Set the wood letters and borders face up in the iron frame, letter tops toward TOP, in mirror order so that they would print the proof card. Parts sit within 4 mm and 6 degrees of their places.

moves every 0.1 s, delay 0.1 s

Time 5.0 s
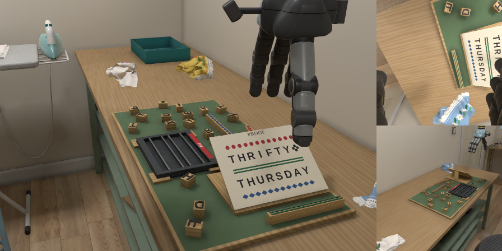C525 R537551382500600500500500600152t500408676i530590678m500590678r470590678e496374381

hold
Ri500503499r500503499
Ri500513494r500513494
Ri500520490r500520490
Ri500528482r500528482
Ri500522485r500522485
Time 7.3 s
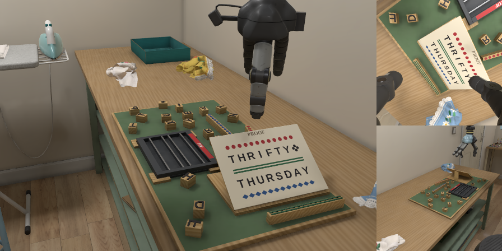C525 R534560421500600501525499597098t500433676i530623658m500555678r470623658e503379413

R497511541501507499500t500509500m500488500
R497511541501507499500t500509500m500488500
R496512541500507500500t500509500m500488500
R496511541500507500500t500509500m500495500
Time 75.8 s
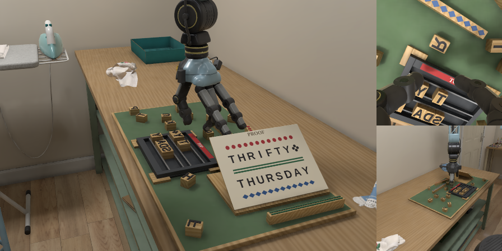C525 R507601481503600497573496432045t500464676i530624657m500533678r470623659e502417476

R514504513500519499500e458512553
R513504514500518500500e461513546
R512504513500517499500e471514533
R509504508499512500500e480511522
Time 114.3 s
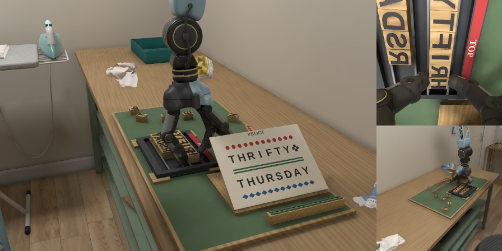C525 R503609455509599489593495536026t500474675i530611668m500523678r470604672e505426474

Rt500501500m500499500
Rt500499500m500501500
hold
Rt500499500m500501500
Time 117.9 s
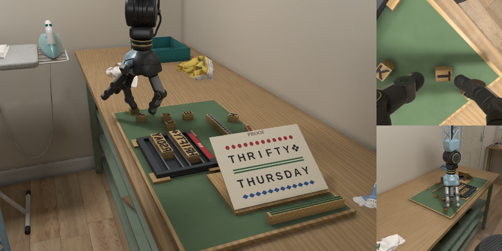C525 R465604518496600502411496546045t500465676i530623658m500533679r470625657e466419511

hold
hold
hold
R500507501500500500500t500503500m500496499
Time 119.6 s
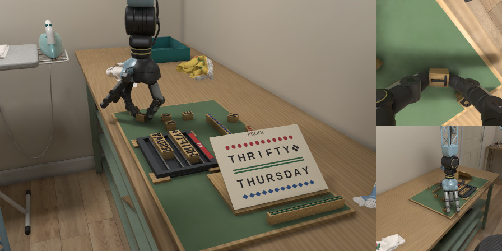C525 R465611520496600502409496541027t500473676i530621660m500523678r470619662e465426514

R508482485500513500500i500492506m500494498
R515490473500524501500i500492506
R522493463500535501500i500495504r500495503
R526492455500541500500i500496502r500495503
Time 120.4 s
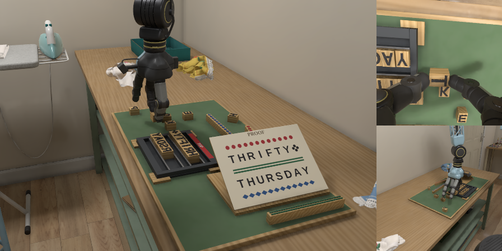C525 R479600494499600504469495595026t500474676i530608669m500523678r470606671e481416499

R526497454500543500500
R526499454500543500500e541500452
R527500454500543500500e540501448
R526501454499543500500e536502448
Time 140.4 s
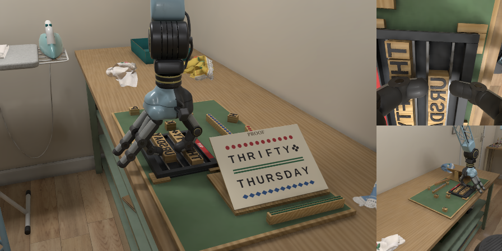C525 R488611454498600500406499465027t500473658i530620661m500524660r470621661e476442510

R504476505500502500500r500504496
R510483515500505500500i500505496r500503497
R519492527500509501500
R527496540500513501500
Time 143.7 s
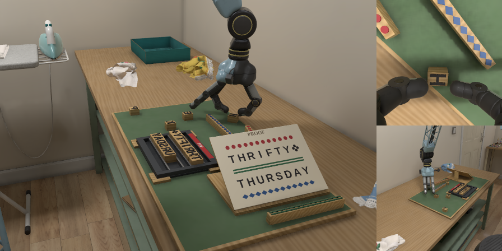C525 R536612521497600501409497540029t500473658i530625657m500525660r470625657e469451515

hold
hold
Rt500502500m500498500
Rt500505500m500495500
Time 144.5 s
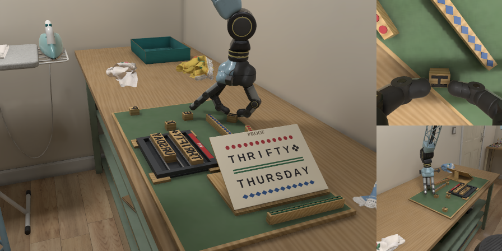C525 R536613520497600501409497540022t500476658i530625657m500522660r470625657e469451514

R500501499
Ri500497503r500497503
Ri500495504r500498502
Rt500501500
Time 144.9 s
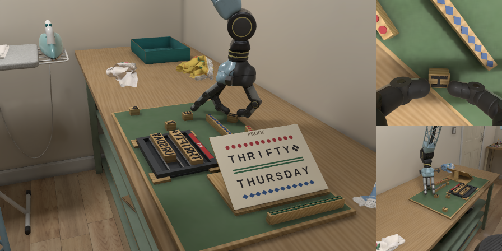C525 R536613520497600501409497540023t500475657i530621660m500521660r470621660e469451514

Ri500497503
Ri500498501
Rt500502500i500497502m500497499r500498501
R500499500i500496503m500496499r500496503
R500498500t500502499i500492505r500495504
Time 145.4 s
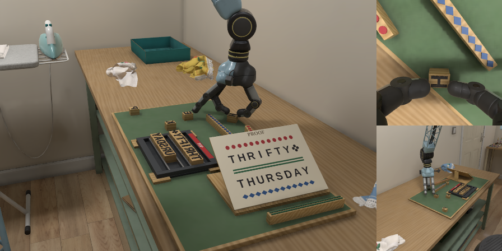C525 R536613520497600501409497540022t500476658i530615665m500521660r470618662e469451514

R500496500i500492505r500492506
R500491500t500503499m500496498
R500482500i500494503r500496503
R497479494500498500500r500497502
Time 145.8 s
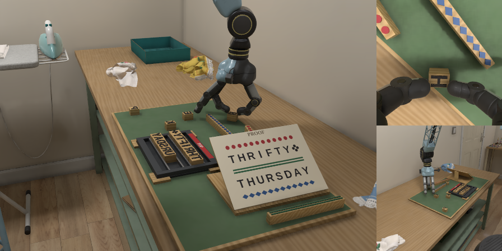C525 R536611520497600501409497541022t500476658i530607670m500521660r470612667e469450515

R490483484500495500500
R481490470500491500500e507472493
R474491458500487500500e515465486
R468492450500485501500e522462479
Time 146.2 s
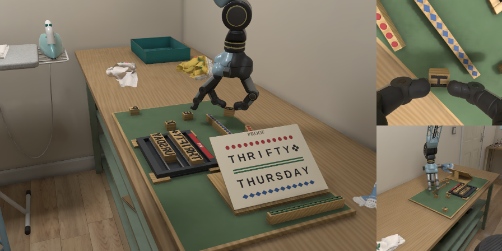C525 R531604512498600501405498532022t500476658i530603671m500521660r470609669e470440514

R466493447500484501500i500499501r500499501e529465472
R468495450499485501500e531468468
R472496456499486501500e532475466
R475497462500488501500r500503498e533480463
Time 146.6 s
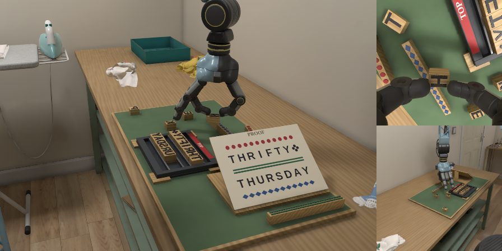C525 R518602492498600500401498511022t500476658i530603672m500521660r470609670e481425502

R479498467500490501500e531486464
R483499473500492501500e524491471
R486500477500493501500e516495480
R486500479500493500500e503499496
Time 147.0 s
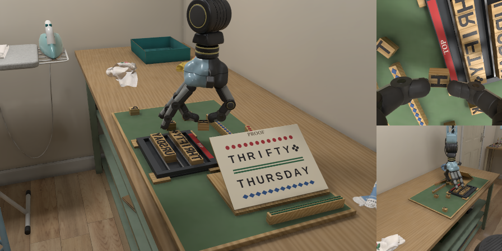C525 R510601480497600500400497498022t500476658i530603672m500521660r470611668e494418487

R485500479500493500500e491503512
R480501472499491501500e479509527
R476502463499489501500e472517536
R473503455500487500500e469524539
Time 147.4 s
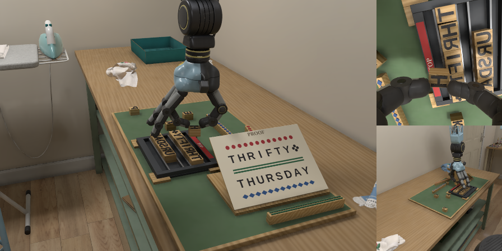C525 R503602470497600499401496487022t500476658i530603672m500521660r470612668e491419490

R471503453500485499500e470531536
R473504457500486499500e476533528
R480504468500490500500e484526519
R489503480500494500500e492517510
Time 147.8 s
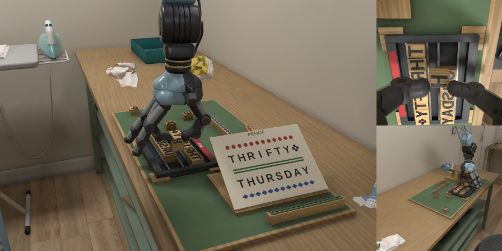C525 R492603453497600499405497468022t500476658i530603672m500521660r470612668e480430504

R495502490
R498500497499499500500
hold
R500500501
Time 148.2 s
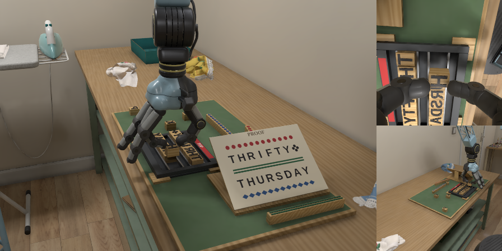C525 R490603449497600499407497465022t500476658i530603672m500521660r470612668e478435507

hold
hold
R500503501501500499500
R500507502
R499511501
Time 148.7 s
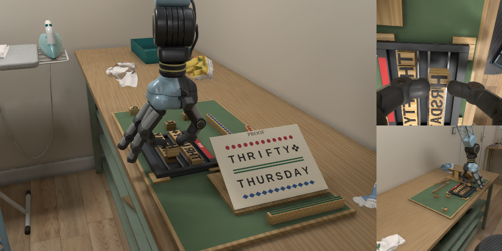C525 R490604450498600499406497465022t500476658i530603672m500521660r470612668e478435507

R500513501
R500511500
R500508500
R499505500
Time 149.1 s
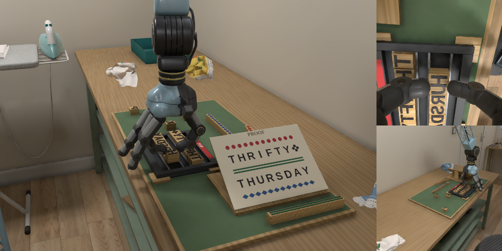C525 R490608450498600499406498465022t500476658i530603672m500521660r470612668e478440508

R499504501
R499504501
R500504501
hold
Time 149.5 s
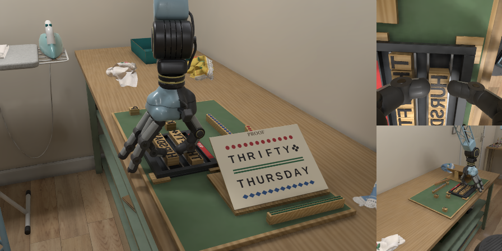C525 R490610450498600499406498465022t500476658i530603672m500521660r470612668e477442508

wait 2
Rt500501499m500497499
Rt500500501m500499500
Rt500499500m500501500
hold
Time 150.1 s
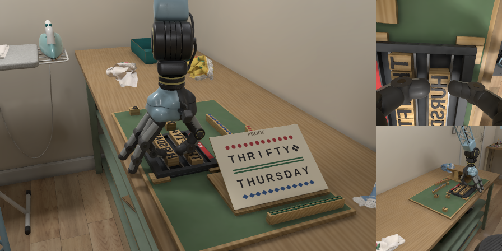C525 R490611450498600500406498465022t500476657i530603672m500522660r470612668e477443508

Rt500498501m500502500
Rt500498501
Rt500497501
hold
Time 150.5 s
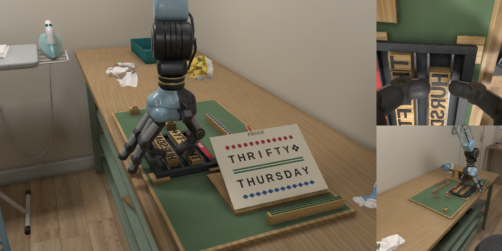C525 R490611451498600500406498465024t500476657i530603672m500523660r470612668e477443509

Rt500497501
R500501500t500497501
hold
Rt500499501i500507496r500504497
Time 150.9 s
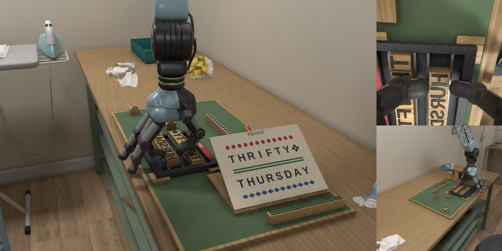C525 R490611451498600500406498465027t500474657i530603672m500524660r470612668e477443509

R500500499i500511493r500507495
hold
R500500498t500501500
hold
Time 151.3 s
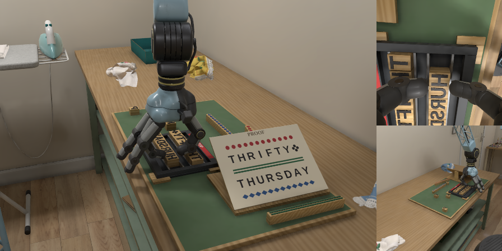C525 R490611451498600500406498465027t500473658i530611667m500524660r470616664e477443509

hold
hold
R500488500t500499500i500501500m500501500
R502477501500501500500
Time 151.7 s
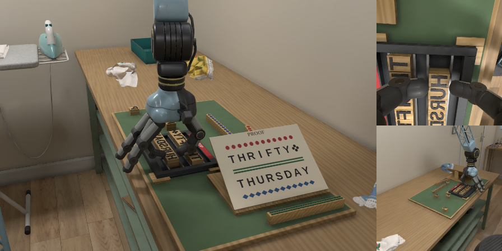C525 R490611450498600500406498465027t500474658i530613666m500524660r470618663e477443508

R512476506500508500500i500504497r500502498
R522486512500516500500i500507495r500504496
R532494516500521500500i500508494r500505495
R534497518500523500500i500507495r500505496
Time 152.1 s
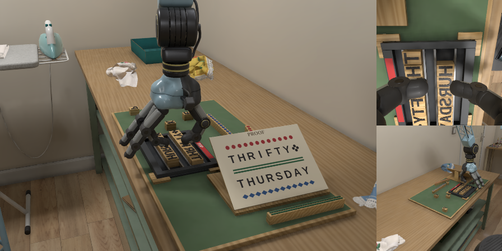C525 R494604452498600500403498475028t500473658i530617663m500525660r470619662e481432504

R534497518500524501500i500503497
R530497515500521501500i500502498e535479454
R525499511500516500500i500502498e524488467
R518500510500512500500i500504496e514496480
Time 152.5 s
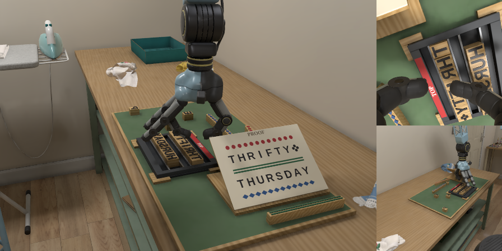C525 R508602459498600500400498506028t500473658i530622660m500525660r470625657e496422486

R515501509500511500500e514497480
R515501508501511500500e517497474
R516501507501512500500i500503497e521497467
R517501508501511500500e513499479
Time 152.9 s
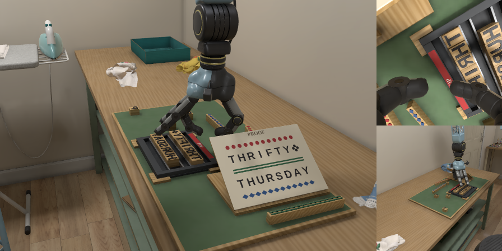C525 R514603463498600500403498522028t500473658i530622660m500525660r470624657e502420476

R519502510500512500500
R522504512500515500500e481514535
R525504514500518500500i500503497e472520548
R527505514500519500500e472524545
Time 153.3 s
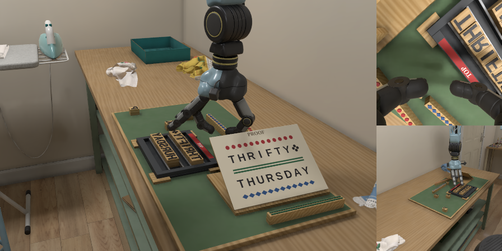C525 R522604466498600501408498539028t500473658i530621660m500525660r470624657e502422477

R526506513500518500500e478525534
R522507511500515500500i500503497e487519520
R515506508500510500500e495513509
R508502504500505499500i500503497r500500499
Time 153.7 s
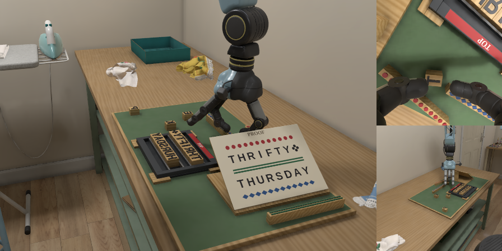C525 R532606472497600502420496560028t500473658i530620661m500525660r470624657e493431492

R502500501i500503497
Ri500503497r500501499
Ri500503497r500505496
Ri500503497r500505496
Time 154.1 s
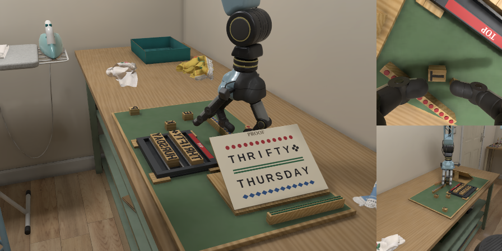C525 R534607473498600502423497564028t500473658i530617663m500525660r470621661e493432492

Rr500503497
R500504499i500505496
R501511499i500506495
R501516499r500503497
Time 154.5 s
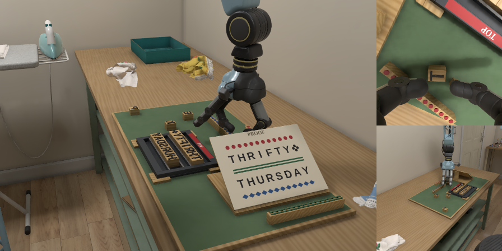C525 R534607473498600502423497564028t500473658i530616665m500525660r470623658e493433492

R501515500i500505496
R500511500i500505496
Ri500505496
R500501499i500503497r500503497
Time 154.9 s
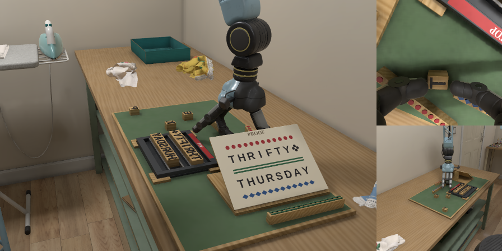C525 R534613473498600502423497564028t500473658i530621660m500525660r470623659e494438492

hold
Ri500502498
Rt500502500m500498500r500502498
Rt500505500m500495500
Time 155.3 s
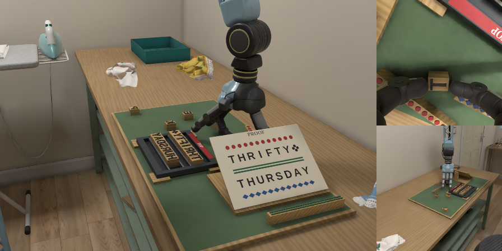C525 R534613472498600502423497564028t500473658i530624657m500525660r470622659e495438492

Rm500495500
Rt500504500m500495500
Rt500499500i500499501m500498499r500502498
Ri500495504r500501499
Ri500494505m500498498r500499500
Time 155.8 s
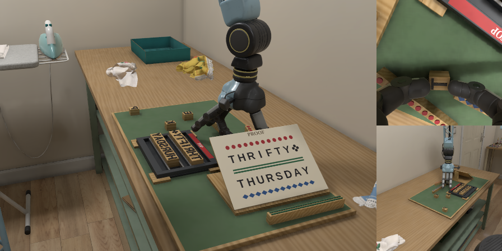C525 R534613472498600502423497564023t500476658i530625657m500522661r470621660e495438492

Ri500494505
Rt500501500i500495504r500500499
hold
Rm500499500r500504497
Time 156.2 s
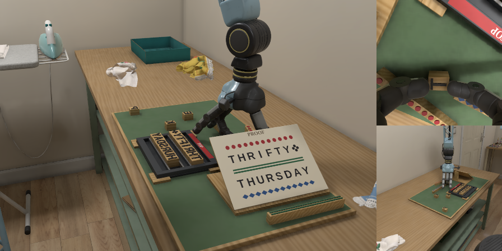C525 R534613472498600502423497564023t500475658i530618662m500521659r470616665e495438492

hold
R500500500t500503499i500497502m500497499r500503497
R500499500i500493505m500496499r500499500
R500498500i500492505r500497502
